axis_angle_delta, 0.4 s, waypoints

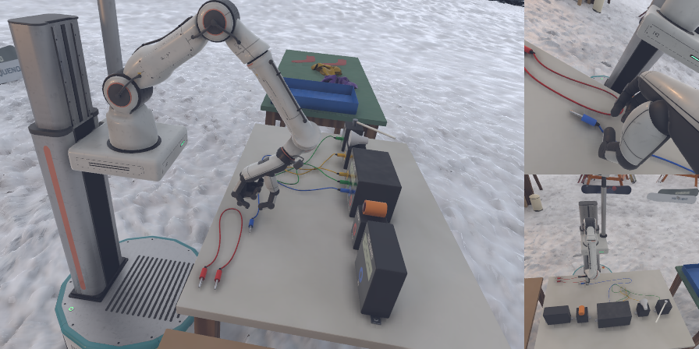R 483 -70 35, 0 -17 -98, -100 -2 0, 12, tips 24 43 154, 25 91 157, 9 62 105, -14 57 93, -30 56 84. Base. Camera 567 -986 716, -6 86 -51, 99 12 8

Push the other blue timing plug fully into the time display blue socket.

position: -0.2 -2.4 -0.9; rotation: 0.42 -0.50 0.76 0.7; gripper: 0.7; thumb: 0.0 0.4 -0.1; index: 0.0 -0.4 -0.1; middle: 0.0 0.0 -0.2; ring: 0.0 0.1 -0.1; little: 0.0 0.0 -0.1
